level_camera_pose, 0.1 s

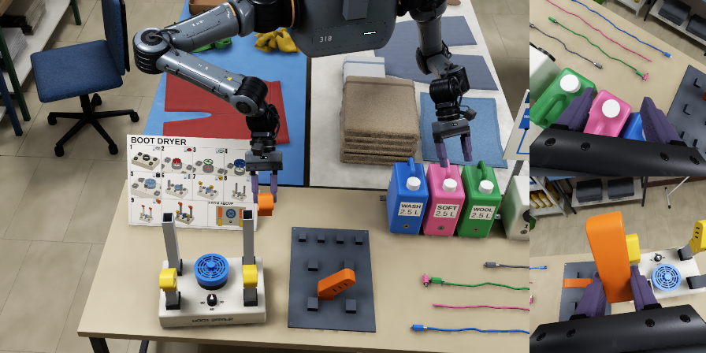R 3 1162 1125, 3 78 -63, -100 0 -5, 37. L 565 1227 1344, 20 79 -58, -95 0 -32, 70. Base. Camera 2383, 0 69 72, 100 0 0
R501790531503578437400500495037 L641807586520579442405500468070 B500500500

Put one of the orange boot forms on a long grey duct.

R492791528504578437400500494000
